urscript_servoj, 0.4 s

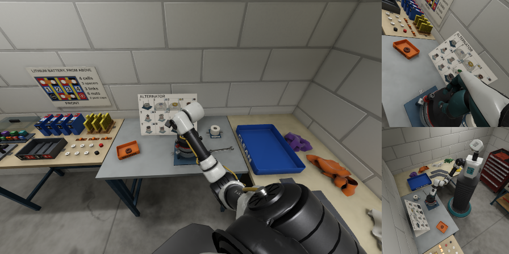R joints 22 19 110 15 -94 10, 514 -322 221, 0 0 -100, 100 -9 0, 9, tips 15 30 124, 15 64 126, 6 44 73, -10 40 64, -22 39 59. Torso joints 443. Base. Head -37 41. Camera 60 -54 733, 60 -45 -66, -60 -80 0
servoj([0.3855, 0.3257, 1.9119, 0.2606, -1.6384, 0.1734])
rq_move(231)
set_thumb([0.015, 0.030, 0.124])
set_index([0.015, 0.064, 0.126])
set_middle([0.006, 0.044, 0.073])
set_ring([-0.010, 0.040, 0.064])
set_little([-0.022, 0.039, 0.059])
set_torso([0.443])
set_base([0.000, 0.000, 0.0000])
set_head([-0.6466, 0.7218])

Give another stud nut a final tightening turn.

servoj([0.2958, 0.6746, 1.9447, 0.7428, -1.5018, 0.0604])
set_thumb([0.014, 0.030, 0.124])
set_index([0.015, 0.064, 0.125])
set_middle([0.006, 0.044, 0.074])
set_ring([-0.010, 0.040, 0.066])
set_base([0.000, 0.000, 0.0003])
